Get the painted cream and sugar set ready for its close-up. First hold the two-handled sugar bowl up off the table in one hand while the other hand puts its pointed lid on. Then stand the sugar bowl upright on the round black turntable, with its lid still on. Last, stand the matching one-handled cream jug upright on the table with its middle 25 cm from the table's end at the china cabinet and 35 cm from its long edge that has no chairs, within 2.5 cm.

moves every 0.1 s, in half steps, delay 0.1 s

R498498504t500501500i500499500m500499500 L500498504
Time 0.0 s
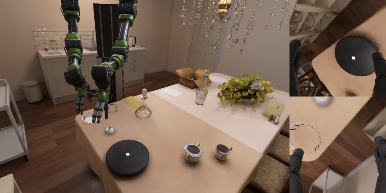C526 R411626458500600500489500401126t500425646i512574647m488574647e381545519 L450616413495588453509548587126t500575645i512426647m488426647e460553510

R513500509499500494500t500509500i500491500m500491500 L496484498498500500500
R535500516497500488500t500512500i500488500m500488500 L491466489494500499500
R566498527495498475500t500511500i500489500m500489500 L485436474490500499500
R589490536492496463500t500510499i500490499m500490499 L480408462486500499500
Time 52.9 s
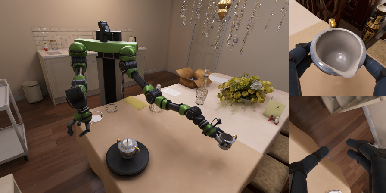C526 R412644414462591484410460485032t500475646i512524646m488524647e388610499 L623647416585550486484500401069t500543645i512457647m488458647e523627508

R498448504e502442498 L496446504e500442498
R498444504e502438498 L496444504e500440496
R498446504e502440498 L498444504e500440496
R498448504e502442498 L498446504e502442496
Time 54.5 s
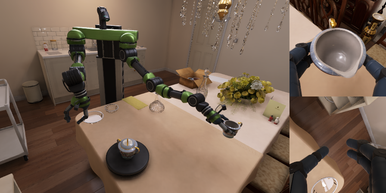C526 R412622414462591484410460485032t500475646i512524646m488524647e388587499 L623625416585550486484500401069t500543645i512457647m488458647e522603508

L483500508
L466504515500502500500
L443512524500504500500
L420516534500506500500
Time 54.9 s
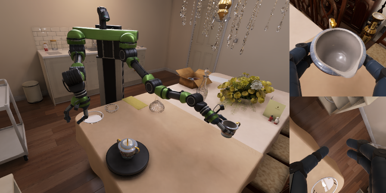C526 R412622414462591484410460485032t500475646i512524646m488524647e388587499 L620626418585550486483500401069t500543645i512457647m488458647e521606509

L395526543500508500500
L376530549500510498500
L364536554500510498500
L359536555500510500500
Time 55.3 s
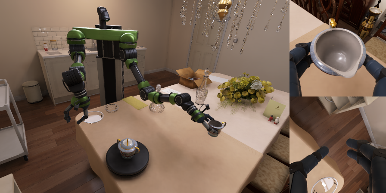C526 R412622414462591484410460485032t500475646i512524646m488524647e388587499 L603631424584550481478500402069t500543645i512457647m488458647e511625517

L357536557500510500500
L357536557500512500500
L357536559500512500500
L357536559500512500500
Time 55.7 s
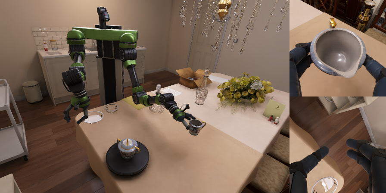C526 R412622414462591484410460485032t500475646i512524646m488524647e388586499 L578638433583550475471500404069t500543645i512457647m488458647e496643529

L357536559500510500500
L359536559500510500500
L359534559500510500500
L359534561502512500500
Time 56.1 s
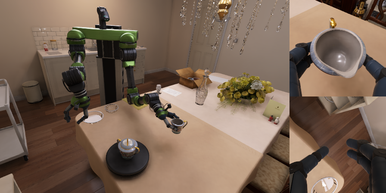C526 R412622414462591484410460485032t500475646i512524646m488524647e388586499 L554644443581550470465500406069t500543645i512457647m488458647e482653545

L357532561502512500500
L357532563500512500500
L357532563500512500500
L359532563500512500500
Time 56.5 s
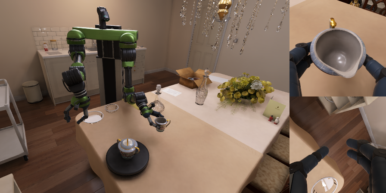C526 R412622414462591484410460485032t500475646i512524646m488524647e388586499 L529650453579550464458500409069t500543645i512457647m488458647e471658562

L359530563500512500500
L358530565500512500500
L358530565500512500500
L358528565500514500500
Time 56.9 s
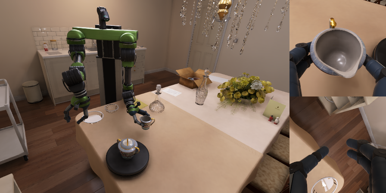C526 R412622414462591484410460485032t500475646i512524646m488524647e388586499 L505656464576550459452500412069t500543645i512457647m488458647e466659581

L358530565500514500500
L360530566500514500500
L366530564500516500500
L373530561500516502500
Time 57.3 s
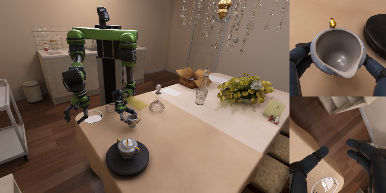C526 R412622414462591484410460485032t500475646i512524646m488524647e388586499 L481661475573550453445500416069t500543645i512457647m488458647e472656595

L390530555500514502500
L407530546500512500500
L430528535500510500500
L451526525
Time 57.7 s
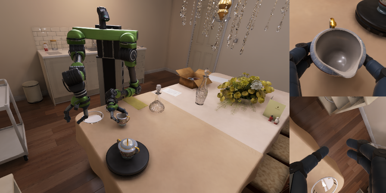C526 R412622414462591484410460485032t500475646i512524646m488524647e388586499 L463666484568550447439500421069t500543645i512457647m488458647e482654598

L472522515
L485518506
L494514503
L498512502
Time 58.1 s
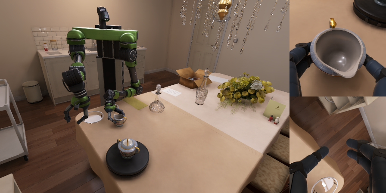C526 R412622414462591484410460485032t500475646i512524646m488524647e388586499 L459670486567551446437500422069t500543645i512457647m488458647e485654597

hold
Lt500488499i500510499m500510499
Lt500497500i500503500m500503500
Lt500501500i500499500m500499500
Lt500502500i500497500m500498500
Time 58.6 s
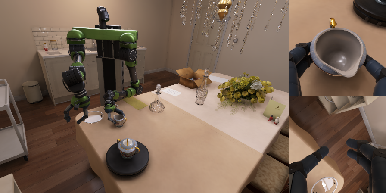C526 R412622415462591484410460485032t500475646i512524646m488524647e388586499 L459671486567550446437500422070t500544645i512457647m488458647e485654597

Lt500503500i500496500m500496500
Lt500504500i500495500m500495500
Lt500512500i500488500m500487500
Li500490500
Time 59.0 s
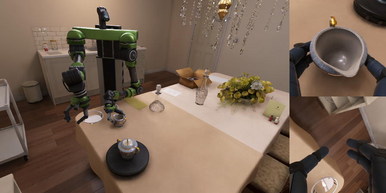C526 R412622414462591484410460485032t500475646i512524646m488524647e388586499 L459671486567551446437500422077t500547645i512453647m488454647e485654597

hold
hold
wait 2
L498500502
Lt500501500i500499500m500499500
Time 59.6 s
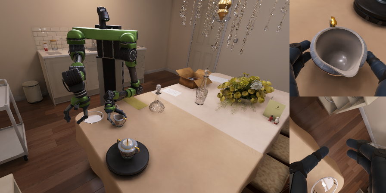C526 R412622414462591484410460485032t500475646i512524646m488524647e388586499 L459671486567551446437500422097t500558645i512443647m488444647e485654597

L493492505t500507500i500493500m500493500
L489480511
L478464518
L469452525
L460436532
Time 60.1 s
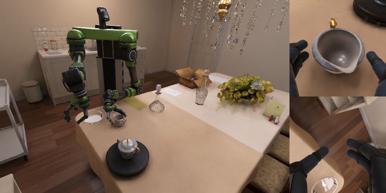C526 R412622414462591484410460485032t500475646i512524646m488524647e388586499 L457669487567551446437500422110t500564645i512437647m488437647e486654596

L454426539t500499500m500501500
L471428543500488498500t500491500i500508500m500509500
L506444543501470492500t500488500i500511500m500512500
L542462543501450488500t500488500i500511500m500512500
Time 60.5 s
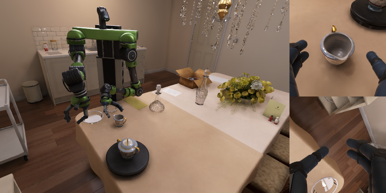C526 R412622414462591484410460485032t500475646i512524646m488524647e388586499 L451657493568550446438500422106t500562646i512438647m488439647e486655590

L566476541501440486500t500498500i500501500m500501500
L580482543501434486500t500493500i500505500m500506500
L592486544502432484500t500499500i500500499m500501500
L600486547502430484500t500492500i500505500m500506500
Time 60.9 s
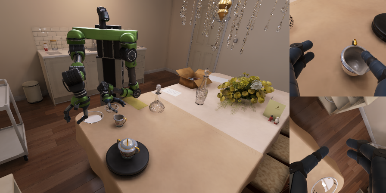C526 R412622414462591484410460485032t500475646i512524646m488524647e388586499 L460652501584546471465504406088t500552646i512447647m488448647e481657586

L608486548504432484500t500500499i500502500m500501500
L611484550502432484500t500501500
L615482550502432484500i500501500m500499500
L617482551502432484500
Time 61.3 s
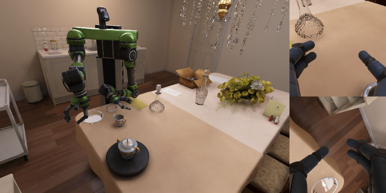C526 R412622414462591484410460485032t500475646i512524646m488524647e388586499 L479649509592538507505507400081t500549645i512450647m488452647e476657586

L617482551502432484500
L617482553502432484500
L617482553502432482500
L611482552504436484500
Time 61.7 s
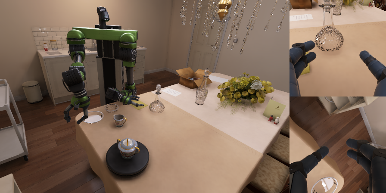C526 R412622414462591484410460485032t500475646i512524646m488524647e388586499 L498646518585530544544506411082t500550646i512451647m488452647e471658586

L602482547503444486500
L586486541503452488500
L571488534501462488500
L548492523501474492500
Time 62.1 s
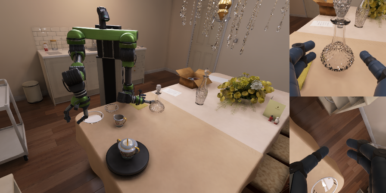C526 R412622414462591484410460485032t500475646i512524646m488524647e388586499 L516643527566523572573502432082t500551646i512451647m488451647e467659581

L527494513
hold
L502498504
hold
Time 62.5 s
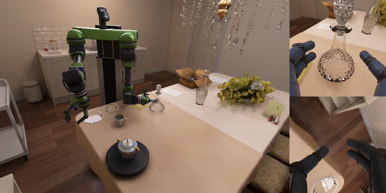C526 R412622414462591484410460485032t500475646i512524646m488524647e388586499 L522642530558521579581500441082t500551646i512451647m488451647e466659578

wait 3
L498500502
hold
hold
L500500502
hold
hold
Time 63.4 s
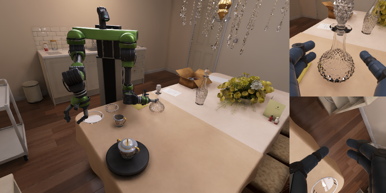C526 R412622414462591484410460485032t500475646i512524646m488524647e388586499 L522643530558521579580500441082t500551646i512451647m488451647e466659578

hold
L514502518
L530508535
L543512553
L546514559t500496500i500504500m500504500
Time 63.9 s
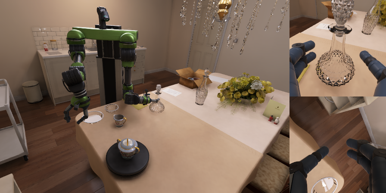C526 R412622414462591484410460485032t500475646i512524646m488524647e388586499 L525644533558521579581500441082t500551646i512451647m488451647e466659580

L540512557t500495500i500505500m500505500
L533512550t500492500i500508500
L524508539t500495500i500505500m500505500
L519506530t500495500i500505500m500505500
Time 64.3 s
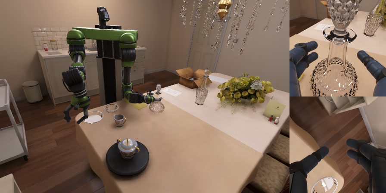C526 R412622414462591484410460485032t500475646i512524646m488524647e388586499 L532646542558521579581500441071t500544646i512457647m488456647e463658588

L510502519t500496500i500504500m500505500
Lt500496500m500502500
Lt500489498i500509499m500508499
Lt500497500i500502500m500503500
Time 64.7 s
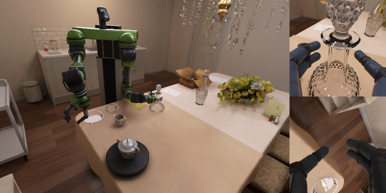C526 R412622414462591484410460485032t500475646i512524646m488524647e388586499 L534647545558521579581500441062t500539646i512461647m488460647e461657591

Lt500490498i500509499m500509499
Lt500496501i500505500m500505500
Lm500505500
Lt500497501i500504501m500504501
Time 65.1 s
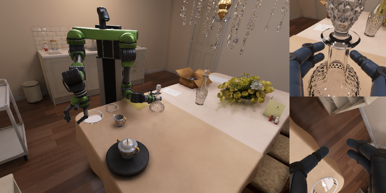C526 R412622414462591484410460485032t500475646i512524646m488524647e388586499 L534647545558521579580500441045t500531645i512469646m488468646e461657591

Lt500496500i500504500m500504500
Lt500495500i500505500m500505500
Lt500495500i500505500m500505500
Lt500501500i500505500m500505500
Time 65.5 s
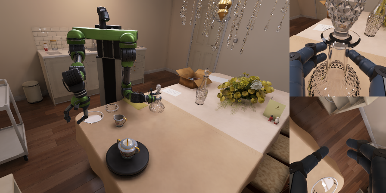C526 R412622414462591484410460485032t500475646i512524646m488524647e388586499 L534647545558521579580500441037t500527645i512473646m488473646e461657591

Lt500501500i500505500m500505500
Li500505500m500501500
Li500505500m500499500
Lt500491497i500505498m500506498
Lt500481494i500512496m500514496
Lt500475490i500518493m500519493
hold
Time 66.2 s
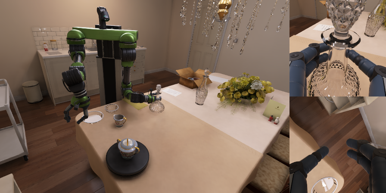C526 R412622414462591484410460485032t500475646i512524646m488524647e388586499 L534647545558521579580500441030t500525645i512478646m488477646e461657591

Lt500477491i500519493m500519494
L498494502
L498490502
L498484502
L498476502
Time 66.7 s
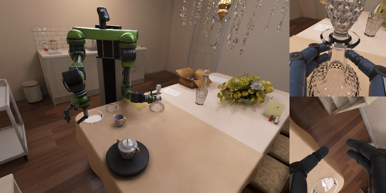C526 R412622414462591484410460485032t500475646i512524646m488524647e388586499 L534646545558521579581500441030t500525644i512479646m488477646e461657591

L498472502
L498472502
L498476502
hold
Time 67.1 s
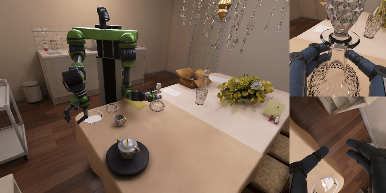C526 R412622414462591484410460485032t500475646i512524646m488524647e388586499 L534643545558521579580500441030t500525644i512479646m488477646e461657590

L498492502
hold
hold
L494496499
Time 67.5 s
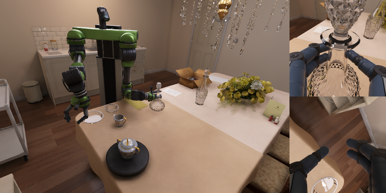C526 R412622414462591484410460485032t500475646i512524646m488524647e388586499 L534642545558521579580500441030t500525644i512479646m488477646e461657590

L488496495
L481496488500504498500
L472496483500506498500
L462496476500510500500
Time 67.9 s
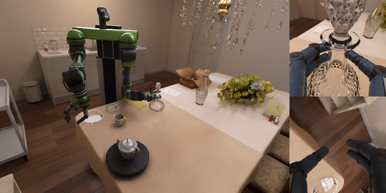C526 R412622414462591484410460485032t500475646i512524646m488524647e388586499 L533642544559521578580500440030t500525644i512479646m488477646e462657589

L455496469500510500500
L448496462500512500500
L442496458500514500500
L438496457500514500500
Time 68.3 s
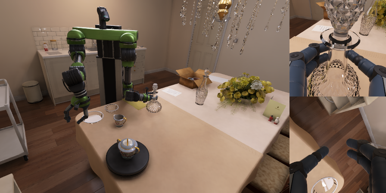C526 R412622414462591484410460485032t500475646i512524646m488524647e388586499 L525642538564520574576500434030t500525644i512479646m488477646e464657590

L436496455498514500500
L436496455498514500500
L436494455500514500500
L440496459500514500500
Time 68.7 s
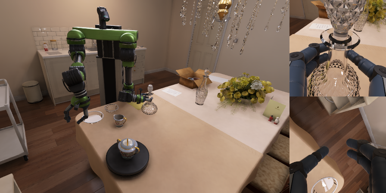C526 R412622414462591484410460485032t500475646i512524646m488524647e388586499 L515642530571521568569500428030t500525644i512479646m488477646e467658587

L446496462500514500500
L455496469500512500500
L463496474500508500500
L472496481500506500500t500478492m500520493
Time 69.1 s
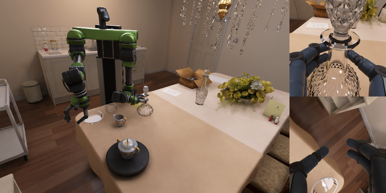C526 R412622414462591484410460485032t500475646i512524646m488524647e388586499 L506642523576520562563500422030t500525644i512479646m488477646e468658583

L481496488
L488504495
L494512499
L498518502
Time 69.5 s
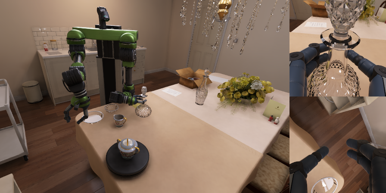C526 R412622414462591484410460485032t500475646i512524646m488524647e388586499 L503643520577520560561500421030t500525644i512479646m488477646e468659581

L498518504
L498512504
L498508502
hold
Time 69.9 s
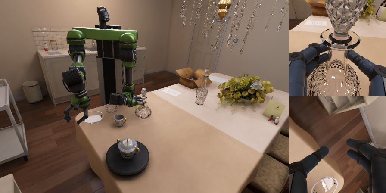C526 R412622414462591484410460485032t500475646i512524646m488524647e388586499 L503646520577520560562500421030t500525644i512479646m488477646e468658582

L498504502t500483495i500515495m500515495
Lt500494499i500505499m500505499
Lt500501500i500499500m500499500
Lt500502500i500498500m500498500
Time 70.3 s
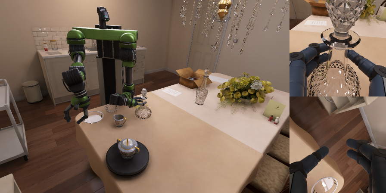C526 R412622415462591484410460485032t500475646i512524646m488524647e388586499 L503647521577520560562500421031t500526645i512478647m488477647e469658582

Lt500503500i500497500m500497500
Lt500503500i500496500m500496500
Lt500512500i500486500m500487500
Lt500514500i500483500m500485500
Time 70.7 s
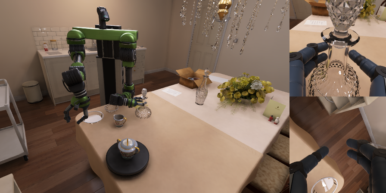C526 R412622414462591484410460485032t500475646i512524646m488524647e388586499 L503647520577520560561500421039t500530645i512474647m488473647e469658582

hold
Lm500493500
hold
hold
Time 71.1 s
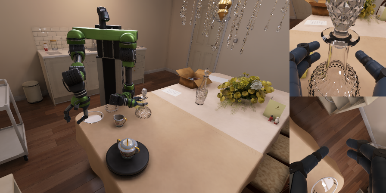C526 R412622414462591484410460485032t500475646i512524646m488524647e388586499 L503647520577520560562500421066t500542645i512459647m488459647e469658582

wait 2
L490494497t500508501i500493500m500493500
L481490490t500504501i500496500m500496500
L465484484498504500500t500511500i500489500m500489500
L452478481500510500500
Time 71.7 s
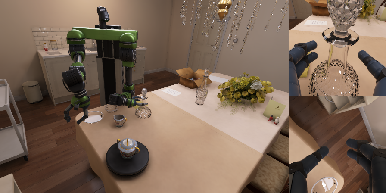C526 R412622414462591484410460485032t500475646i512524646m488524647e388586499 L502646519577520560562500421076t500547646i512454647m488454647e468659581

L437466483500522500500
L429456490500532500500
L421442502500542500500
L418434511500546500500
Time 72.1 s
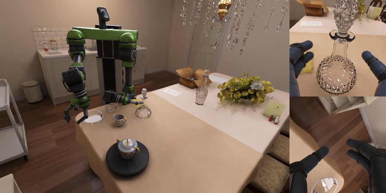C526 R412622414462591484410460485032t500475646i512524646m488524647e388586499 L491640516585521549550500413091t500555645i512447647m488447647e468659578

L421430522500548500500
L429432527500544500500
L452452521500530500500
hold
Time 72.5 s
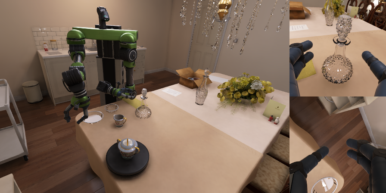C526 R412622414462591484410460485032t500475646i512524646m488524647e388586499 L478629518595521523524500403091t500555645i512446647m488446647e471659579

hold
L498498502
hold
hold
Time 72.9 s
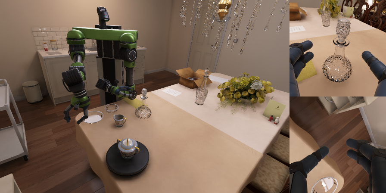C526 R412622414462591484410460485032t500475646i512524646m488524647e388586499 L477627519596521520520500402091t500555645i512446647m488446647e472659579

hold
hold
hold
hold
